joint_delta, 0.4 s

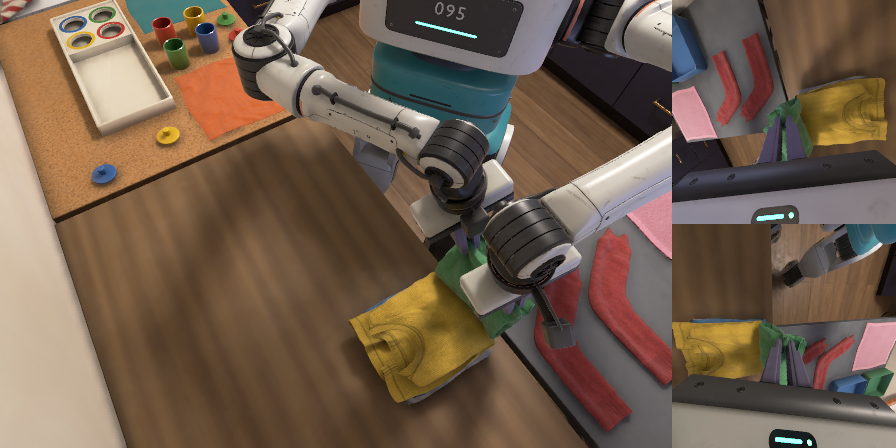R joints 92 -3 -85 74 105 -84 31, 397 145 171, -19 25 -95, -69 66 31, 10. L joints 119 25 -126 80 -60 93 88, 479 228 186, -22 21 -95, 68 -66 -31, 8. Torso joints 348. Base. Camera 798 88 808, -47 -21 -86, -39 92 -1

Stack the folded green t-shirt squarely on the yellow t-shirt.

R495513506464502479437496 L472459506426508511492498 B500500500
